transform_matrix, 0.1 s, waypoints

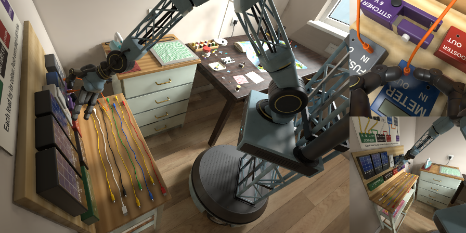R 911 332 998, 74 38 -56, -67 56 -49, 19, tips 0 -22 158, 30 121 160, 0 20 160, -30 123 159. Base. Camera 335 702 1519, 18 -64 -75, -92 -37 10
matrix: -0.125 -0.666 0.735 0.911 -0.736 0.559 0.381 0.332 -0.665 -0.494 -0.561 0.998; gripper: 0.019; thumb: 0.000 -0.022 0.158; index: 0.030 0.121 0.160; middle: 0.000 0.020 0.160; ring: -0.030 0.123 0.159
base: 0.000 0.000 0.000

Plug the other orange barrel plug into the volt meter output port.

matrix: -0.124 -0.669 0.733 0.910 -0.736 0.558 0.384 0.333 -0.666 -0.492 -0.561 0.998; gripper: 0.018; index: 0.030 0.124 0.157; middle: 0.000 0.019 0.160; ring: -0.030 0.126 0.156
